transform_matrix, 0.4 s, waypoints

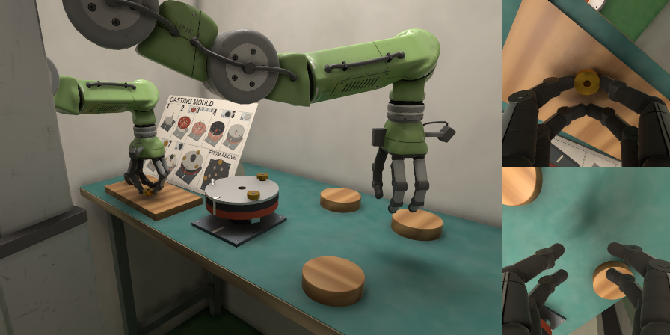R 373 -428 141, 0 0 -100, -84 -55 0, 49, tips 18 -33 147, 18 33 146, -18 33 147, -18 -32 147. L 358 217 48, 0 0 -100, -37 93 0, 23, tips 19 20 146, 18 -19 146, -18 -6 141, -18 7 142. Base. Camera -304 -528 406, 81 50 -30, 52 -85 -2
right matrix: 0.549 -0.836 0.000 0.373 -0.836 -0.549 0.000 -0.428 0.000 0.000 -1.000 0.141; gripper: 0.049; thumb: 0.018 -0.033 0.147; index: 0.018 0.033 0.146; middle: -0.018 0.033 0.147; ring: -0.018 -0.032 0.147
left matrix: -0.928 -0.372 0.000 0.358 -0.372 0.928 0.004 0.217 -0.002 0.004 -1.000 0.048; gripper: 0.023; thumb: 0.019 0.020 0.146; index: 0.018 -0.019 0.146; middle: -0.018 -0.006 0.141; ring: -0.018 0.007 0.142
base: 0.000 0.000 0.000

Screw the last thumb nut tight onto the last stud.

right matrix: 0.549 -0.836 0.000 0.372 -0.836 -0.549 0.000 -0.428 0.000 0.000 -1.000 0.141; gripper: 0.050; ring: -0.018 -0.033 0.147
left matrix: -0.760 -0.650 -0.001 0.357 -0.650 0.760 -0.001 0.188 0.002 0.000 -1.000 0.084; gripper: 0.008; thumb: 0.019 0.006 0.141; index: 0.018 0.000 0.139; middle: -0.018 0.000 0.138; ring: -0.018 0.001 0.139
